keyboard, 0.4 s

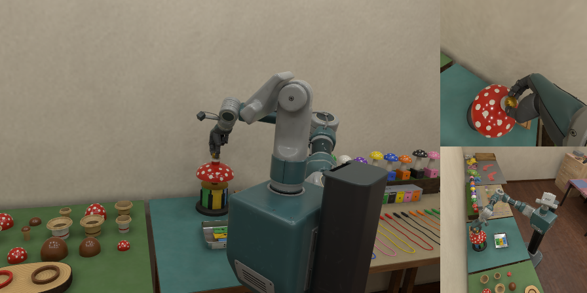R 1 411 1276, -1 100 -1, -27 1 96, 22, tips 16 28 124, 24 64 126, 6 65 125, -10 42 56, -22 42 51. Base. Camera 653, 1 29 96, 100 -5 0

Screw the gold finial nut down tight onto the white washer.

> d1 f1 e46 x15 ring 0 2 -2
